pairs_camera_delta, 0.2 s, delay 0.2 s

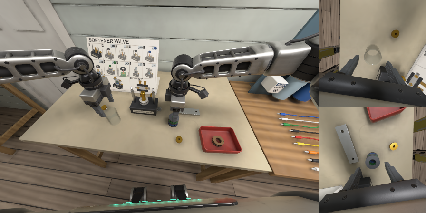R 67 22 472, 0 64 76, -11 76 -64, 68. L -233 1 470, 0 64 77, 12 -76 64, 76. Base. Head -3 50. Camera 475, 0 -64 -77

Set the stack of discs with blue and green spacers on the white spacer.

R: position x=+1 y=+17 z=+18 | L: position x=+0 y=+0 z=+0 | base forward=+0 left=+0 turn_left=+0.0
